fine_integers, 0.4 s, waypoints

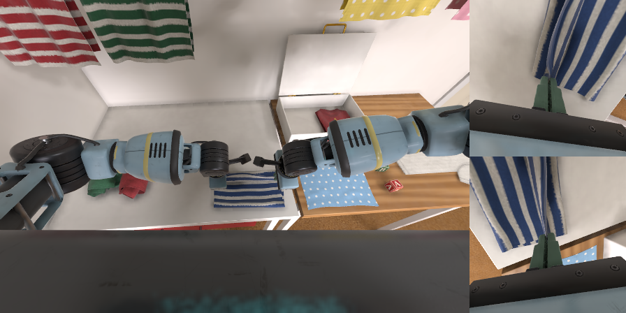R 446 -147 187, 29 2 -96, 95 6 29, 3. L 450 53 181, 30 2 -95, -95 -7 -30, 2. Base. Head 0 55. Camera 144 0 736, 57 0 -82, 0 -100 0
44563,-14662,18668,19994,21311,3214,287,44965,5254,18100,-21231,19787,-3096,238,0,0,0,3,9590

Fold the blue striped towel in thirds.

42063,-14663,16168,19478,20667,4114,381,42965,5253,16100,-20587,19217,-3918,359,0,-23,0,3,9566
